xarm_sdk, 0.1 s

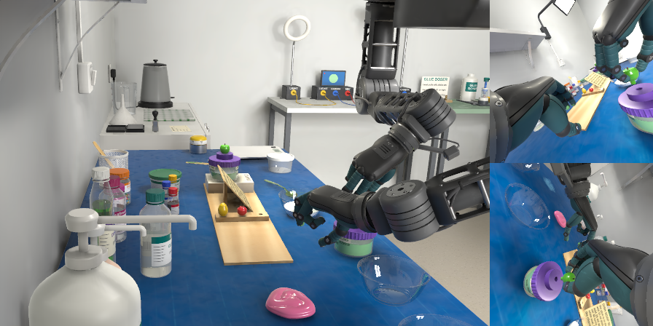R 203 91 112, 24 -39 -89, 85 53 0, 19, tips 15 29 124, 23 62 125, 6 64 125, -10 42 56. L 315 171 83, 23 -52 -82, -54 64 -55, 38, tips 15 -20 124, 24 -73 125, 6 -73 125, -10 -40 66. Base. Camera 584 1011 433, -15 -96 -25, -99 15 3
right.set_servo_cartesian([202.5, 90.6, 111.8, -179.7, 27.3, 122.0])
right.set_gripper_position(164)
right.move_thumb(14.8, 29.1, 124.2)
right.move_index(23.4, 61.7, 124.9)
right.move_middle(6.0, 63.6, 125.1)
right.move_ring(-9.8, 42.2, 55.9)
left.set_servo_cartesian([314.6, 170.6, 82.9, -146.0, -7.8, -145.0])
left.set_gripper_position(336)
left.move_thumb(14.6, -20.4, 124.3)
left.move_index(23.7, -73.2, 125.3)
left.move_middle(6.1, -73.5, 124.9)
left.move_ring(-9.7, -40.1, 65.6)
base.move(0.0, 0.0, 0.0)

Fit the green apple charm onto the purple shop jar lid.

right.set_servo_cartesian([202.0, 90.9, 110.8, -179.7, 27.2, 121.9])
right.set_gripper_position(32)
right.move_thumb(15.4, 41.4, 121.3)
right.move_index(22.6, 56.2, 123.5)
right.move_middle(5.8, 57.9, 122.9)
right.move_ring(-9.8, 41.8, 56.6)
left.set_servo_cartesian([314.6, 170.5, 82.9, -146.0, -7.8, -145.0])
left.set_gripper_position(341)
left.move_thumb(14.7, -20.4, 124.3)
left.move_ring(-9.7, -40.6, 64.8)
